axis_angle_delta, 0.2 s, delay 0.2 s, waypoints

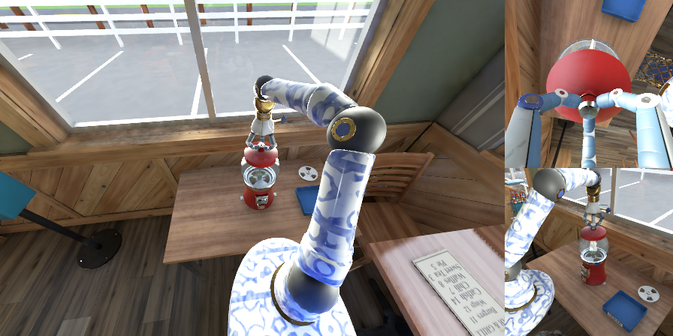R 556 37 397, 0 1 -100, -97 25 1, 25, tips 0 -21 132, 18 10 132, -18 11 133. Base. Head -7 49. Camera 18 142 882, 66 -8 -75, -12 -99 0

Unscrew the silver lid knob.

position: 0.0 0.0 0.1; rotation: 0.00 0.01 -1.00 26.5; gripper: 3.3; thumb: 0.0 -0.5 -0.1; index: 0.4 0.3 -0.1; middle: -0.5 0.3 -0.1
base: 0.0 0.0 -0.1
